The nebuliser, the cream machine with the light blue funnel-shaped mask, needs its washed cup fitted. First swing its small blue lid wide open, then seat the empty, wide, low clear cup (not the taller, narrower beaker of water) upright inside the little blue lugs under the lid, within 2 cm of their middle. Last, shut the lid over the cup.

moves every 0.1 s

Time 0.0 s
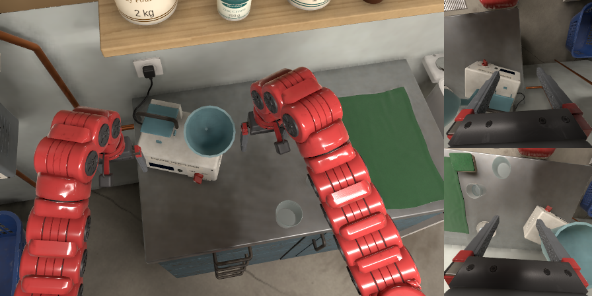C566 R526708345500600500402500482080e550646303 L443714330500600500402500482080e435652282

R500499499 L500499499
L500500502501499500500
L500502505503498499500
L500505512506494497500
L500509520510488495495
L500511526513482493500
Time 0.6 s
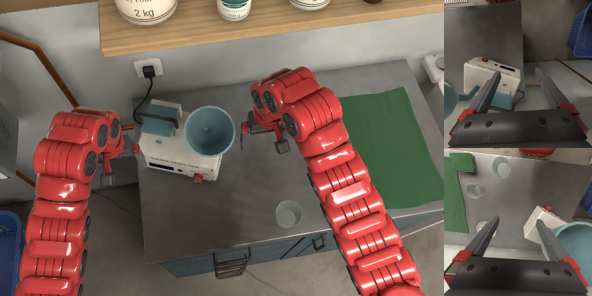C566 R526708345500600500402500482080e550645303 L443716333502600504403503478075e435654282

L501512531515478491493
L501511533517475489500
L500510532517473487494
L500508529516474487500
L501507523514478488500
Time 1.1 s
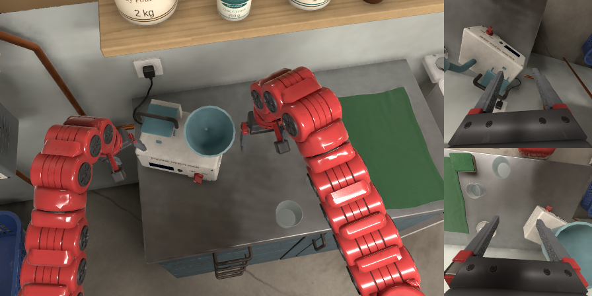C566 R526708345500600500402500482080e550645303 L443720345511596524415521452062e431662279

L501504520513481489500e496525490
L503503516512484490494e507536493
R501499498 L501502515511484490500e519546495
L501502513511484490500e529550499
L500504512511483490494e535548500
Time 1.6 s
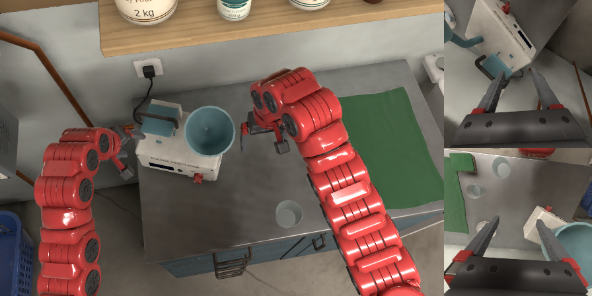C566 R526708345500600500402500482080e550646303 L444722352516590542431540440056e434675276

L500506511512482488500e541548498
L501506511514480486495e545547498
L501507510515478485500e549548497
L502509510516478484493e544548496
Re498499503 L502510510517478484500e538549493
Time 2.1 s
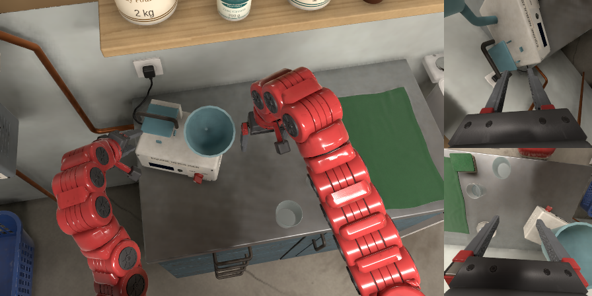C566 R526708345500600500402500482080e550646303 L444724357519578560456561434038e450692275

Re498498502 L503510512518480484494e531547489
L503510514518481485500
Re499497501 L505512514517484486497e520543486
L505511513514488490500e515535489
L506511509510492494500
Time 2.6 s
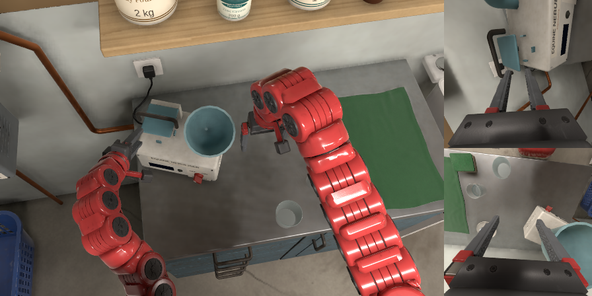C566 R526708345500600500402500482080e550645303 L446728362516560579484580442029e460708270

L503506505507495498500
L502504502504497499500
L500501500
hold
hold
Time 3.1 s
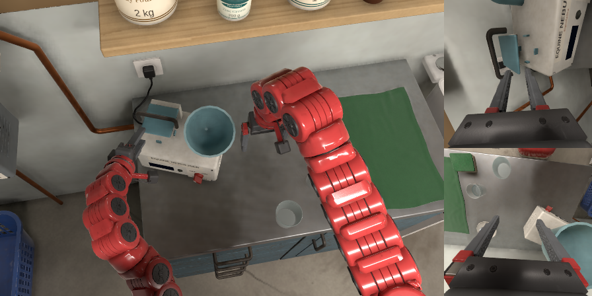C566 R526708345500600500402500482080e550645303 L446730363514554583489584447029e463713269

hold
hold
L500498498
L500497498
L500497497
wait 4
L501502505
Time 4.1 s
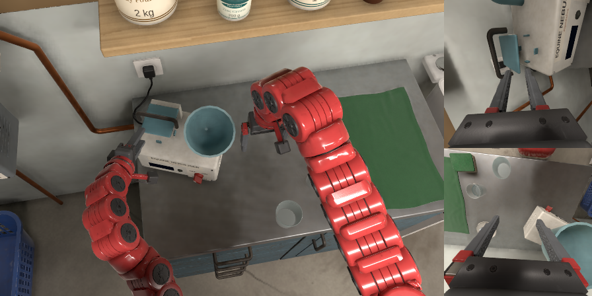C566 R526708345500600500402500482080e550645303 L446730363514554583489584447029e463712268

L501506512
L502510519
L502510523499499500497
L503500520498499501500
L502485515496499501500
